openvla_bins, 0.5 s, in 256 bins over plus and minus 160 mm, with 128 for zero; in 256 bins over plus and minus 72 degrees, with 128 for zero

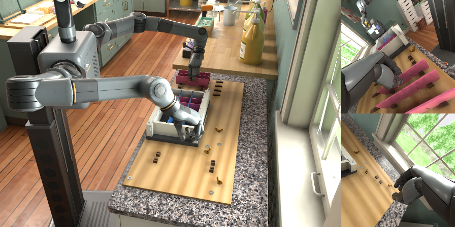R 57 76 1086, -1 83 55, 100 -4 7, 14, tips 17 32 124, 25 62 124, 6 62 125, -13 40 67. L 118 -193 1781, -3 89 45, 22 -43 87, 0, tips 17 -37 123, 24 -52 124, 6 -52 124, -13 -40 66. Base. Camera 874, 0 -84 -55

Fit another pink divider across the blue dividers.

128 128 128 128 128 128 39 128 128 128 128 128 128 128 128 128 128 128 128 128 107 114 128 128 128 0 130 115 120 128 136 124 128 134 124 128 128 125 128 128 128
